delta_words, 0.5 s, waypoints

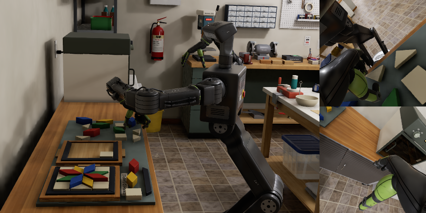R 207 355 2306, 1 100 0, -100 1 6, 96, tips 15 -12 123, 21 106 124, 4 106 125, -13 107 122, -28 104 102. L -84 579 1785, 0 100 0, -100 0 7, 32, tips 15 -15 108, 16 -79 109, 7 -44 74, -9 -40 66, -21 -39 60. Base. Camera 615, 1 25 97, 100 -4 0

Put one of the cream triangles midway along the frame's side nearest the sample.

R right 0 tipaway 0t500500500 L left 1 down 6 cw 1 close 7t501495498i501505499m500500500r500500499l500500499 B500500500
